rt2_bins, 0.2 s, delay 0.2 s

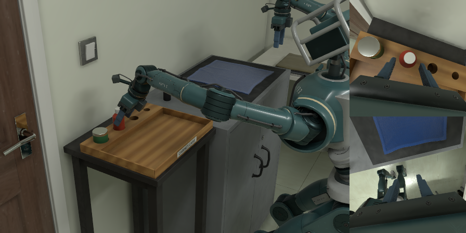R 327 -303 218, 0 0 -100, 0 -100 0, 46. L 643 384 74, 49 5 -87, 10 -99 0, 62. Base. Camera -221 1447 767, 46 -76 -45, -85 -52 0

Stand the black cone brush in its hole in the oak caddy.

0 128 128 128 128 128 128 148 120 98 137 128 128 122 111 128 128 128
